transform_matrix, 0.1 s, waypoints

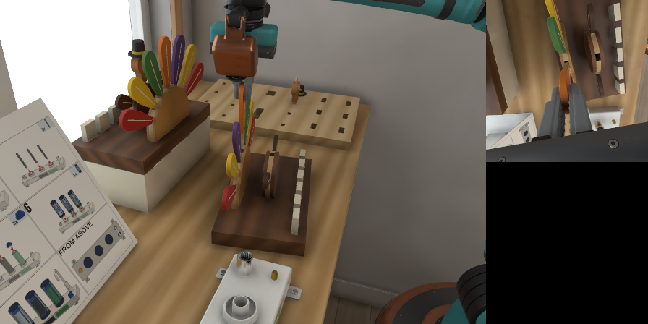R 639 125 245, -1 0 -100, -99 -16 1, 7. Base. Camera 395 855 554, 27 -82 -51, -95 -33 3
matrix: 0.161 -0.987 -0.005 0.639 -0.987 -0.161 -0.001 0.125 0.000 0.006 -1.000 0.245; gripper: 0.007
base: 0.000 0.000 0.000

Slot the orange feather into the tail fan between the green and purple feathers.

matrix: 0.159 -0.987 -0.006 0.639 -0.987 -0.159 -0.002 0.126 0.001 0.007 -1.000 0.241; gripper: 0.000
base: 0.000 0.000 0.001
